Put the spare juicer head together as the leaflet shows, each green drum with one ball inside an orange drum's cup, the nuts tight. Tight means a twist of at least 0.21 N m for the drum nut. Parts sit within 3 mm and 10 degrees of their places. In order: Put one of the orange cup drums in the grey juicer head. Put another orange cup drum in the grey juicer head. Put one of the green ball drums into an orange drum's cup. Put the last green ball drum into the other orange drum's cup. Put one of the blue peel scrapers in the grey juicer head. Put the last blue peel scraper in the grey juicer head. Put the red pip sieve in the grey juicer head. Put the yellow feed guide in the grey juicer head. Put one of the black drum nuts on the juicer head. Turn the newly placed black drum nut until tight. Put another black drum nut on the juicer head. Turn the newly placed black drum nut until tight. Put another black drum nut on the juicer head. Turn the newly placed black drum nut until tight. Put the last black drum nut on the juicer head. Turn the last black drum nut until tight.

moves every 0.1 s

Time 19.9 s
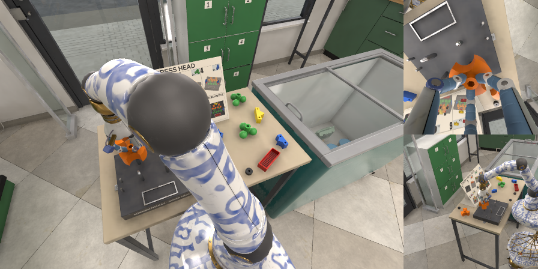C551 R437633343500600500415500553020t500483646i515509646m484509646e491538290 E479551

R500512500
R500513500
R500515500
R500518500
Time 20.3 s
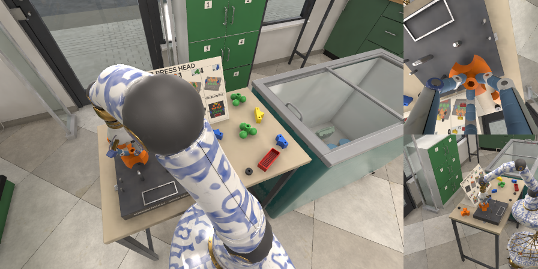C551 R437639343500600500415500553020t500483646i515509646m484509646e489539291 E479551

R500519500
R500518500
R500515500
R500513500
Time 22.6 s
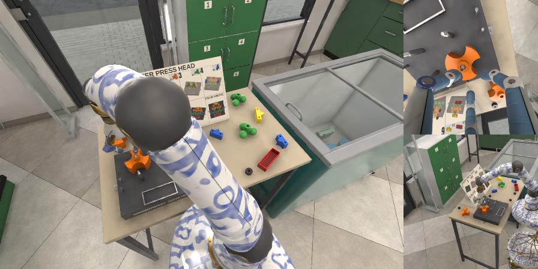C551 R431638350500600500415500553045t500469647i526515646m473515646e484542294 E479551

R469502534501500500500
R464508538
R462513541
R463516541501500500500
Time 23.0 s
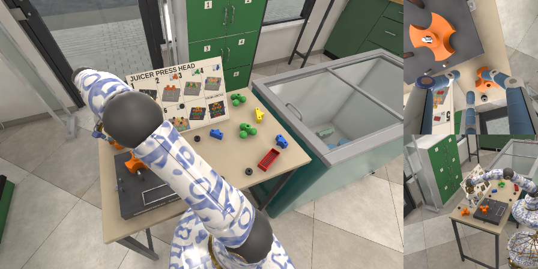C551 R417642365500600500415500553047t500468647i527516646m473515646e471556305 E479551

R466518537
R471519531
R479518523
R486516516
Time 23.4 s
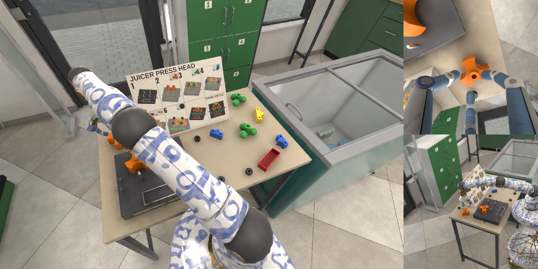C551 R406650377501600500415500553047t500468647i527516646m473515646e463577318 E479551

R491513509
R496509505
R499504502
hold
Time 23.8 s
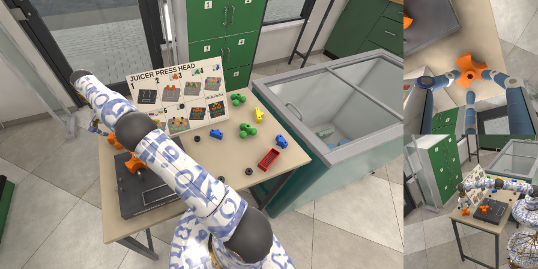C551 R405653379500600500416500554047t500468647i527516646m473515646e462584321 E479551

R500500500500499500500
hold
hold
R500502500
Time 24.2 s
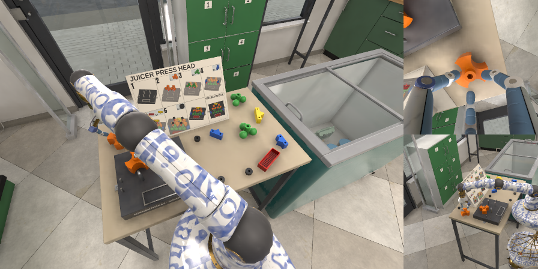C551 R405653379500600500415500553047t500468647i527516646m473515646e462584321 E479551

R500505500
R500509500
R500512500t500503500i498499500m502499500
R500512500t500508500i493496500m507496500
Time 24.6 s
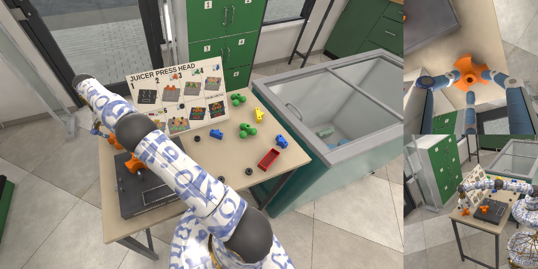C551 R405657379500600500415500553045t500470647i526515646m473515646e461585321 E479551

R500510500t500512500i490494500m510495500
R500506500t500512500i490494500m510495500
R500504500t500505500i496497500m505497500
Rt500504498i494497497m506497497
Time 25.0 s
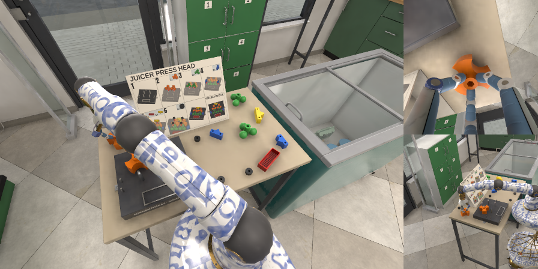C551 R404660379500600500415500553024t500481647i517510647m482511647e461586321 E479551

Rt500508496i490494494m511493494
Rt500506497i492496496m508495496
Rt500507497i491495496m509494496
Rt500508496i490494495m511493494
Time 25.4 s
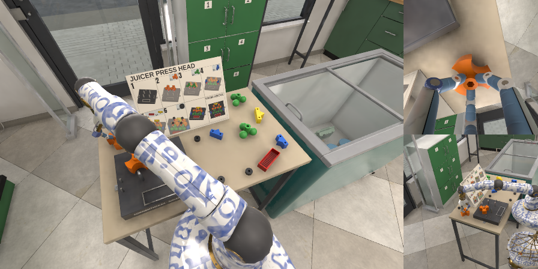C551 R404660379500600500415500553021t500482646i516509645m483510646e461586321 E479551

Rt500509496i489494494m512493494
hold
hold
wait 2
R501498500
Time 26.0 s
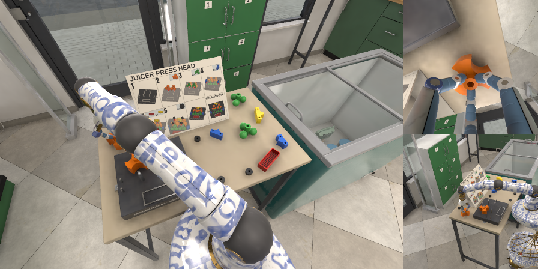C551 R404660379500600500415500553021t500482646i515508645m484510645e461586321 E479551

hold
hold
hold
R501492499500501500500
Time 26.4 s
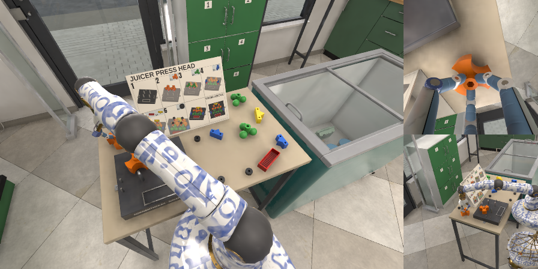C551 R405659379500600500415500553021t500482646i515508645m484510645e461585321 E479551

R503485498500502500500
R508478496500505500500
R515474493500508500500t500510495i488494494m512491493
R524470488500514500500t500512494i486493492m514490491
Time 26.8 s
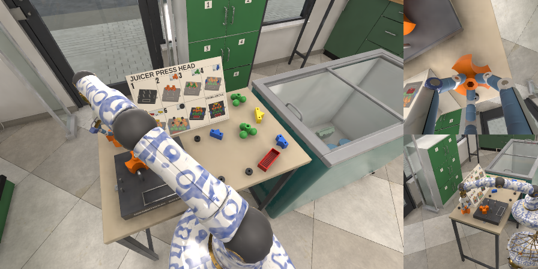C551 R408652377500600501419500558021t500482646i515508645m483510645e463577318 E479551

R533468484500519500500t500513493i484491491m517489490
R542467479499524500500t500514493i483491490
R548467476499527499500e525452466
R552468474499530499500
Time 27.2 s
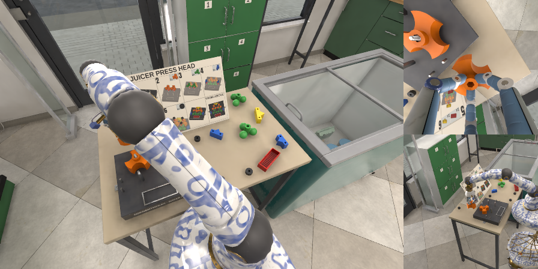C551 R424639369500600500441499581020t500482645i515508645m484509645e472556306 E479551

R553471474499531499500
R552476475499530498500
R551480476500529498500
R545486478500526498500
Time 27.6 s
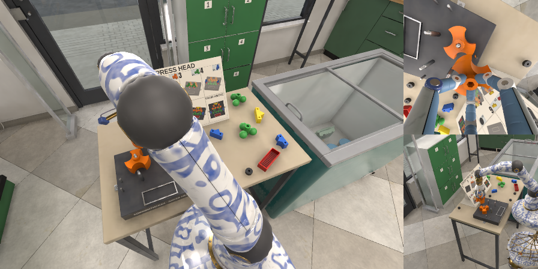C551 R445628359500600500481500598020t500482645i515508645m484509645e487541293 E479551

R539492481499523499500
R529497486499517499500
R519500491500512499500
R511502495500506498500
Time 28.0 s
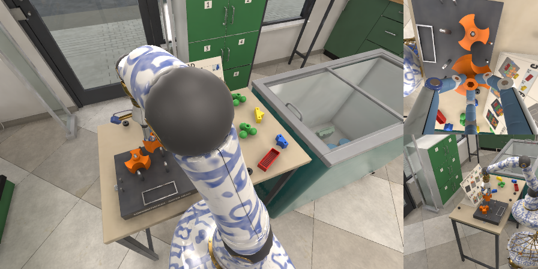C551 R458626353501600500506500600020t500482645i515508645m484509645e497535287 E479551

R505503498499503499500
R502504500
R500504500
hold
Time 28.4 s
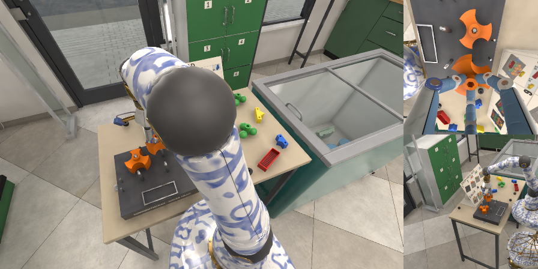C551 R459628352502600499509501600020t500482645i515508645m484509645e497535287 E479551

hold
hold
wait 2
R501501501501499500500
R501504501
